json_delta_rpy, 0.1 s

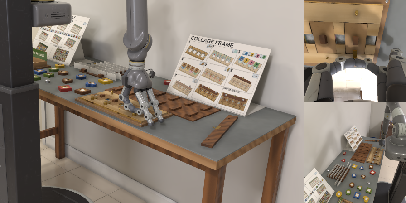R 170 -403 27, 1 0 -100, -13 -99 0, 0, tips 0 -12 154, 30 109 170, 0 7 155, -30 113 167. Base. Camera -942 -1239 539, 78 54 -32, 58 -81 6

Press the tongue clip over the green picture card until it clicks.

{"arm": {"position": {"x": 0.4, "y": 0.0, "z": 7.7}, "rotation": {"roll": 0.0, "pitch": 0.1, "yaw": 0.0}, "ring": {"ring_x": 0.0, "ring_y": -2.3, "ring_z": 1.1}}}
